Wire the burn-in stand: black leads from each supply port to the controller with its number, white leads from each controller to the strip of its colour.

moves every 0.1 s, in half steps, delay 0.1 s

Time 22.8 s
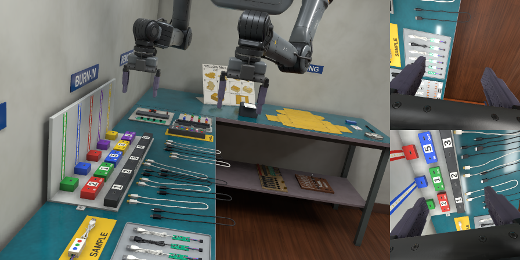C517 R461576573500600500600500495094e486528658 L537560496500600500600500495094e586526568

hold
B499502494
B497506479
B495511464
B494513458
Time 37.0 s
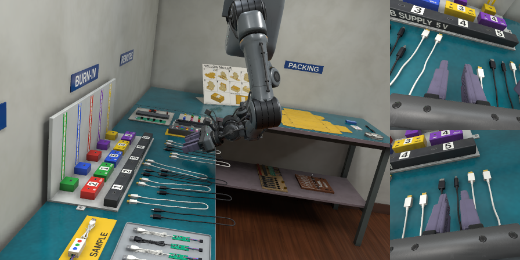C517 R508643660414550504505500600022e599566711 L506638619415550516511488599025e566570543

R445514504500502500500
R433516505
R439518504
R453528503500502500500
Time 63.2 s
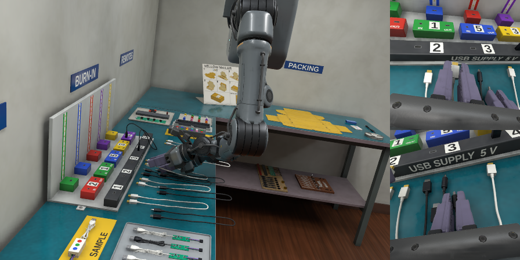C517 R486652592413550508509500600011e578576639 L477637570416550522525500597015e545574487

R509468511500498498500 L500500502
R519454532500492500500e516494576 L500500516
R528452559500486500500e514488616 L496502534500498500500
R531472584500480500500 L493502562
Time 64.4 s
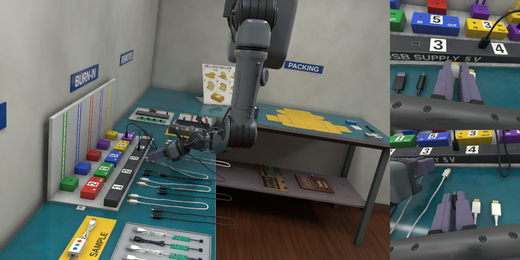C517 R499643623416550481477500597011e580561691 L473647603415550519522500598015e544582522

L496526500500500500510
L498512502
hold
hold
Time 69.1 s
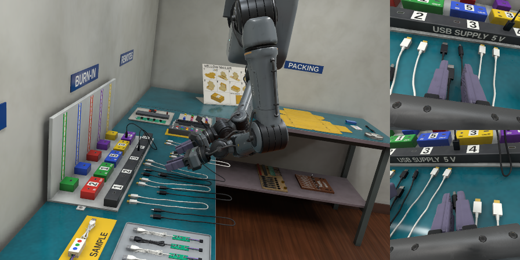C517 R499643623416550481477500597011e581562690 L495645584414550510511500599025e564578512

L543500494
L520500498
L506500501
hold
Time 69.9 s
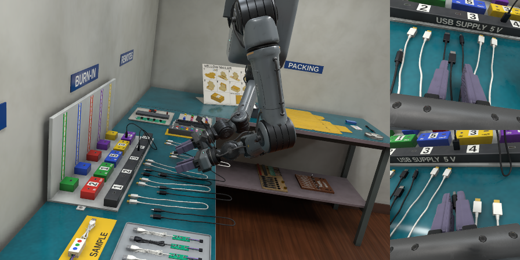C517 R499643623416550481477500597011e581562690 L501645583414550509511500599025e569577512

L472514499
L478520500
L484526500500498500500
L490524501
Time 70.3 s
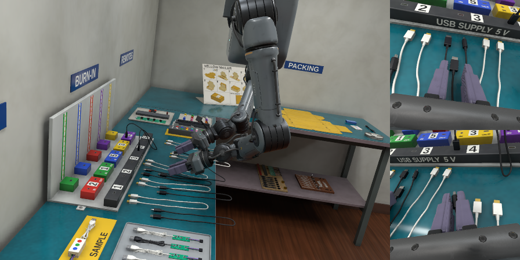C517 R499643623416550481477500597011e581562690 L495649582414550509510500599021e566578513

L496516502500500500514
L498508498
hold
hold
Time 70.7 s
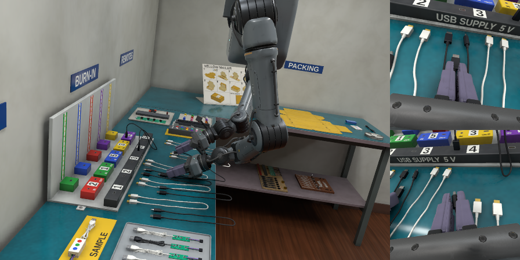C517 R499643623416550481477500597011e581562690 L494652583414550508510500600008e565579516

hold
hold
L498500500
L488500501
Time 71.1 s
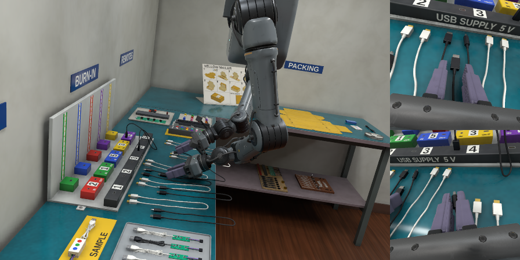C517 R499643623416550481477500597011e581562690 L494652583414550508510500600028e565579516

L478500502
L479500504
L488502503
L494502501
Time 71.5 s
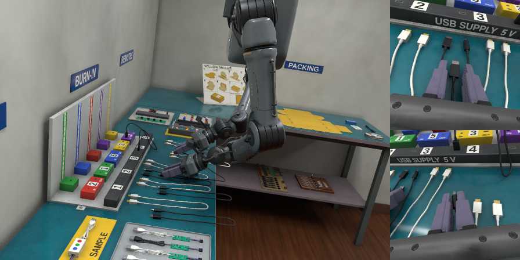C517 R499643623416550481477500597011e581562690 L490652583414550508510500600028e563579516

hold
hold
L496502500500500500472
hold
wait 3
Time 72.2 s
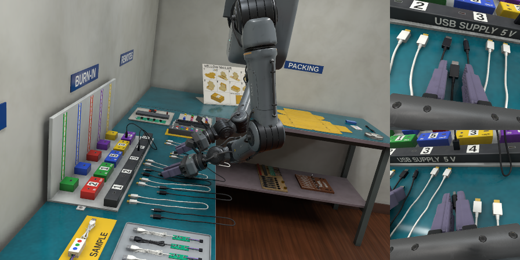C517 R499643623416550481477500597011e581562690 L490652583414550508510500600028e563579516

hold
hold
L498502500
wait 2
Le486504497
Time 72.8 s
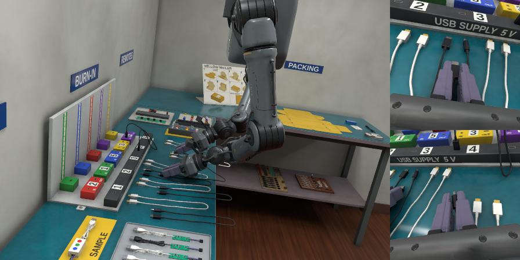C517 R499643623416550481477500597011e581562690 L490652583414550508510500600015e563579516

Le474506495
Le472506495
R500496500 L498500500
R500484500 L498492500
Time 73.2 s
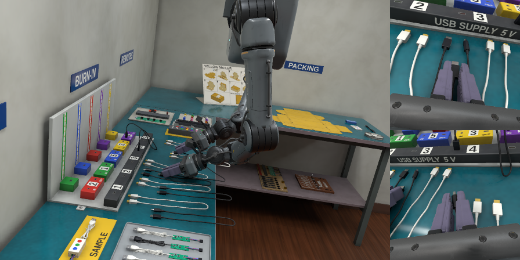C517 R499643623416550481477500597011e581562690 L490652583414550508510500600015e559580515

R500468500494502499500 L500480500506496499500
R498446498480510496500 L502466500524486497500
R494430499465520490500 L500454502547472497500
R484428498444532480500 L500450502571458495500
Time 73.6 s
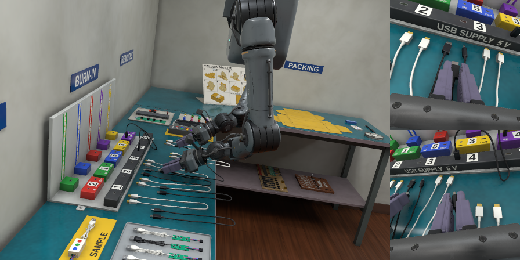C517 R499633623416550480483511598011e582559694 L490646583414550508502487599015e560580513

R468434499429542472500 L498450500589448493500
R448450496425546468500 L494452499595446492500
R434468493427546464500 L488452501595444492500
R424480494428546460500 L480454502595444492500e524492505
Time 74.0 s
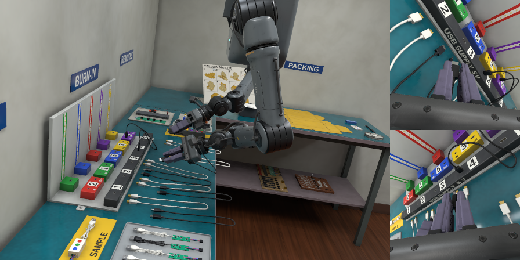C517 R490621622421557478520559578011e582555698 L489635583414550509465430563015e567577511

R422490498432548461500 L472462503595444492500e515494508
R424494498436550461500 L463470504593446494500
R426494496438552459500 L459476504591448494500
R428494496440554459500 L457484504591448492500
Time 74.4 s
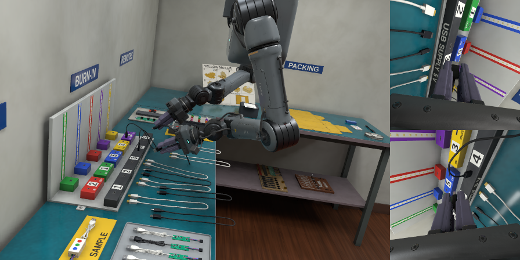C517 R473618621430566474561575526011e573559699 L482628584414550508449415484015e572576513

R426494496444556460500 L455490503591446492500
R426496496446560458500e455548449 L453496503593446492500
R426502496446562456500e456558425 L451502503594446490500
R428514494448564456500 L454512501583444477500
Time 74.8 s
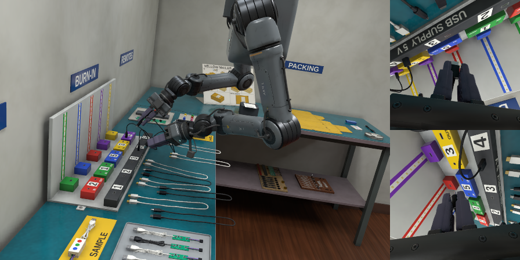C517 R456617621440575472579551465011e563567692 L472626585414550508467456417015e574575519

R434530495454566457500 L455520503566448463500
R450550497462560460500 L463528504537466456500
R466564496472550465500 L472536503513484453500e448512553
R482568496484530476500 L480540502501492454500e437514546
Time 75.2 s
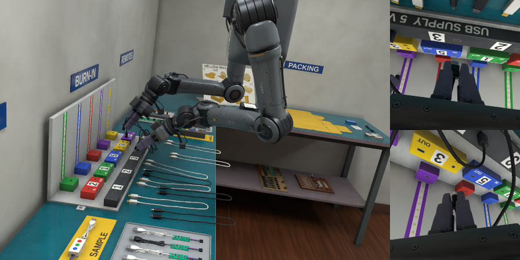C517 R443626620451583472560509420011e552579671 L463631586429570505492499400015e572576533

R488560499495510487500 L488538503498496460500e436512535
R496544504501500494500 L496528504499498474500e453510511
R498528502 L498516500e472508495
R500514498 L500508498500500498500
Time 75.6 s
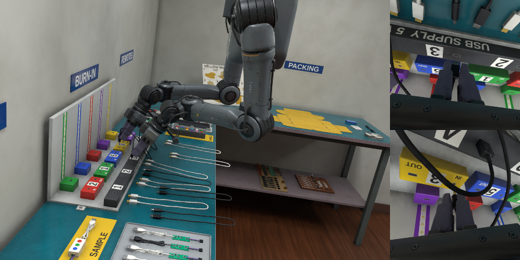C517 R441637620457586472554500416011e547580664 L460638586448586502495500400015e559579540

hold
hold
hold
hold
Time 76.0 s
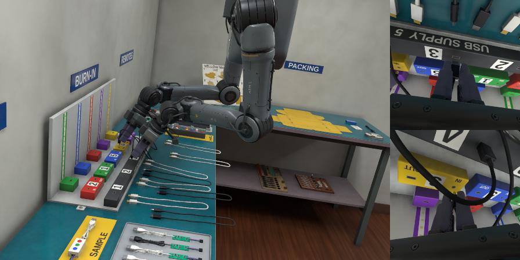C517 R441639620457586473554500416011e547580665 L460639586449586503495500400015e558579539

hold
hold
L502500500
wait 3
R500506502 L500506500
R500512502 L500510502
